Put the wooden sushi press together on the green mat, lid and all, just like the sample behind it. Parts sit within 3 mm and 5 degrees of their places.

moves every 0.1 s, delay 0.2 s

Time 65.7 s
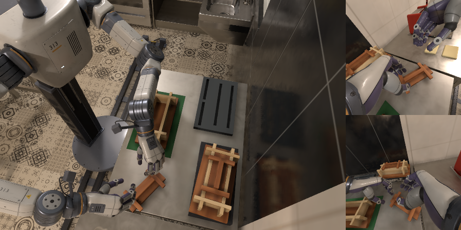C558 R462686301537564567587500452027t515525624i521568625m504568625r488568621l472570609e349627299 L473703319472593475437502577033t515477624i521429625m504429625r487429622l472427609e475677432

L501529489e495492491
L502520498e499498498
L502510501
hold
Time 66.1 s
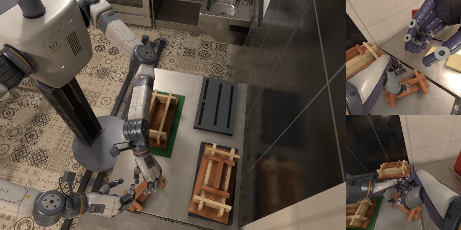C558 R462686301537564567587500452027t515525624i521568625m504568625r488568621l472570609e349627299 L472713307471591470428500569033t515477624i521429625m504429625r487429622l472427609e470669422

hold
hold
L499511501e501500500
L498521503t500497500i500503500m500504500r501504500l500503500e501501500
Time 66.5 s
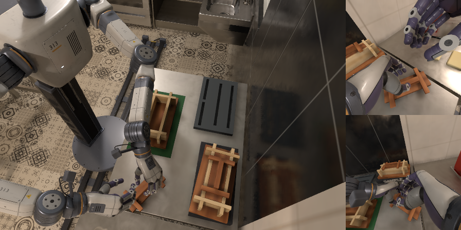C558 R462686301537564567587500452027t515525624i521568625m504568625r488568621l472570609e349627299 L472716307471591469428500569033t515477624i521429625m504429625r487429622l472427609e470670422

L499526503t500495499m500501500e499504500
L499522502t500497500m500503500l500503500
L499514501t500494499i500503499
L499506500t500501500i500501500m500499500
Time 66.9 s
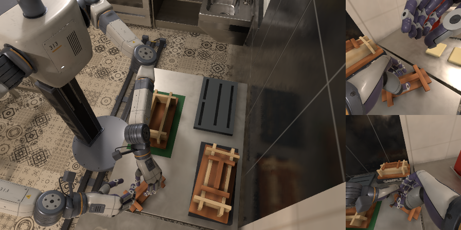C558 R462686301537564567587500452027t515525624i521568625m504568625r488568621l472570609e349627299 L472722307471591469428500569028t515475624i521432625m504431625r488432622l472429609e470670423

Lt500501500m500501500
hold
Lm500501500
L500500500501500500500t500490500i500510500m500511500r500506500l500511500
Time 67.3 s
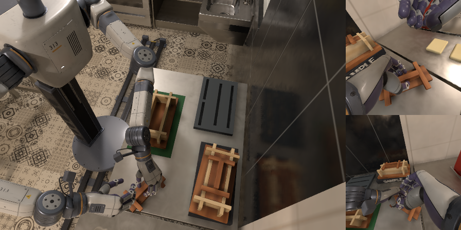C558 R462686301537564567587500452027t515525624i521568625m504568625r488568621l472570609e349627299 L471726308471591469428500569026t515473624i521433625m504432625r488433622l472430609e470672423

Lt500497500i500502500m500501500l500506500
L501499499t500498500i500504500m500503500
Lt500498499i500503499m500502499r500508499l500505500
Lt501491498i500507498m500505499l500506500
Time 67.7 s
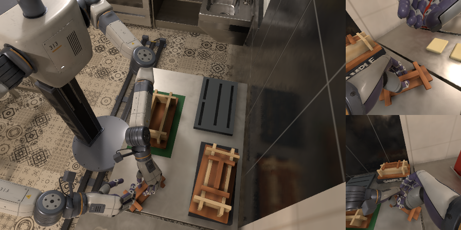C558 R462686301537564567587500452027t515525624i521568625m504568625r488568621l472570609e349627299 L471726308471591470428500569017t515469624i521437626m504437625r488438622l472437609e469672422

Lt501484495i499509497m500505498r500503499
Lt501482494i499509497r500502499
Lt501483495m500503499r500502499
Lt501484495
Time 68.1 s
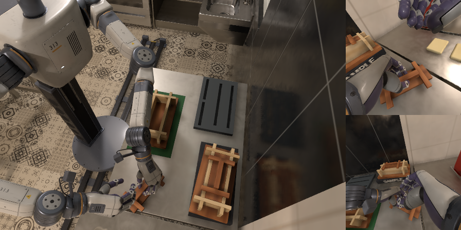C558 R462686301537564567587500452027t515525624i521568625m504568625r488568621l472570609e349627299 L472725307471591470428500569014t516468624i521440625m504440624r488441622l472442609e469672422

Li500510497
L500496500
L500488500
L500475500
L500462500
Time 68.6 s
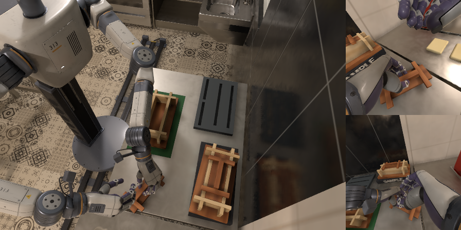C558 R462686301537564567587500452027t515525624i521568625m504568625r488568621l472570609e349627299 L472725308471591470428500569013t516468624i521439625m504440625r487441622l472443609e469671422

L501451504
L502447510500499500500e519468510
L503455523500496500500t500485495e527464521
L505471539500493500500e531479534
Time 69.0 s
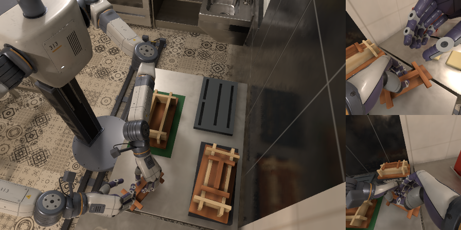C558 R462686301537564567587500452027t515525624i521568625m504568625r488568621l472570609e349627299 L472712308471591470428500569013t516468624i521439625m504440625r487441622l472443609e473666423

L507488552500491500500e531499544
L509495557500490500500e528506548
L509498558500490499500e524505547
L508499557500491499500e521502547
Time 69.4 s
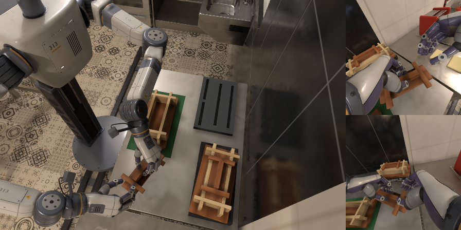C558 R462686301537564567587500452027t515525624i521568625m504568625r488568621l472570609e349627299 L473699321474591467422501563013t516468624i521440625m504440625r487442622l472443609e484658435

L507500557500491500500e518501548
L508500558500490500500
L508499558500490500500
L508500558500490499500
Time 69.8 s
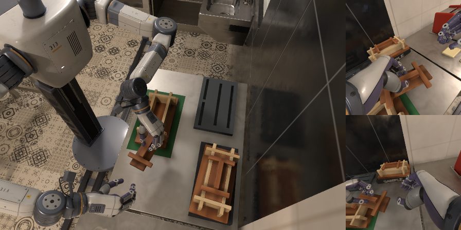C558 R462686301537564567587500452027t515525624i521568625m504568625r488568621l472570609e349627299 L477698343480591463415502552013t516468624i521440625m504440625r487442622l472443609e493659454

L508500558500490499500t499485495e506499547
L508499558501490499500e504498548
L507502555501491500500e501499547
L506508551501492500500e498503545
